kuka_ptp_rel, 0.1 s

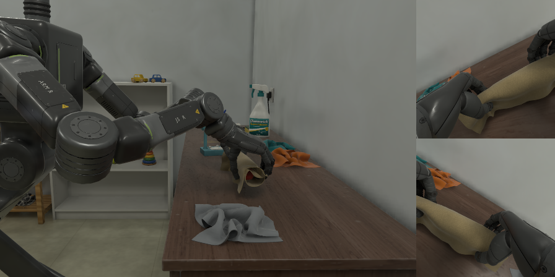R joints 54 35 -57 97 32 -60 53, 583 -114 859, 14 22 -97, 98 8 16, 54, tips 14 8 124, 21 77 125, 4 77 125, -13 75 122, -28 73 109. L joints 41 16 -43 99 10 -77 54, 567 49 858, 18 -20 -96, -98 -8 -16, 9, tips 16 -32 124, 21 -57 126, 4 -56 125, -13 -51 122, -28 -52 110. Torso joints 277. Base. Camera 429 -964 1108, 5 98 -18, 100 -4 1

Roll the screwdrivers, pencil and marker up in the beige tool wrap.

R: PTP_REL {A1 -0.39, A2 -0.31, A3 0.13, A4 0.42, A5 -1.99, A6 0.56, A7 0.88}
R: GRIP(36.0)
L: PTP_REL {A1 -0.42, A2 0.65, A3 0.00, A4 0.54, A5 -1.06, A6 1.49, A7 0.02}
L: GRIP(0.0)
